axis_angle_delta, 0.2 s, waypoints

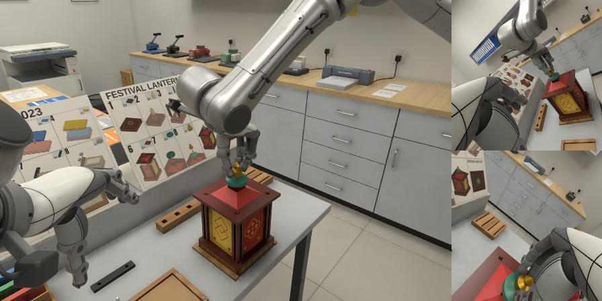R 587 22 241, 0 0 -100, 6 -100 0, 23, tips 15 30 134, 27 68 135, 7 71 135, -11 46 60. L 522 353 304, 17 -29 -94, -48 81 -34, 104, tips 9 10 133, 25 -112 135, 6 -113 135, -11 -113 131. Base. Camera 187 463 584, 63 -64 -45, -72 -69 -2

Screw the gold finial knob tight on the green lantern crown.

right position: -0.1 -0.1 0.0; gripper: 4.2; thumb: -0.2 -1.0 0.0; index: -0.1 1.2 0.1; middle: 0.0 1.0 0.0; ring: 0.0 -0.1 0.6
left position: 0.0 0.0 0.0; rotation: 0.62 -0.43 -0.66 0.3; thumb: 0.0 0.0 0.0; middle: 0.0 0.0 0.0; ring: 0.0 0.0 0.0
base: 0.0 0.0 0.0
